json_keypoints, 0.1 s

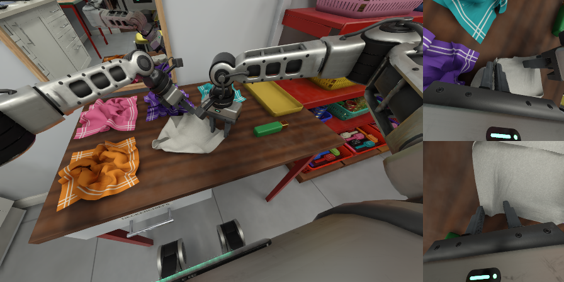R 431 -151 744, 0 0 -100, 71 71 0, 40. L 537 -75 775, 1 -57 -82, -96 -23 15, 6. Base. Head -17 50. Camera 113 -23 1100, 61 -19 -77, -30 -96 0
{"right": {"points": [431.0, -150.5, 863.6, 410.3, -171.9, 743.6, 452.5, -129.5, 743.6]}, "left": {"points": [535.1, -6.6, 873.7, 524.0, -78.3, 777.2, 549.2, -72.2, 773.4]}, "base": [0.0, 0.0, 0.000], "head": [-0.300, 0.876]}

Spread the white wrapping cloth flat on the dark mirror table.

{"right": {"points": [431.3, -149.5, 860.6, 412.9, -168.4, 740.6, 450.2, -131.0, 740.6]}, "left": {"points": [535.4, -6.9, 873.8, 523.9, -78.5, 777.2, 549.8, -72.2, 773.2]}}
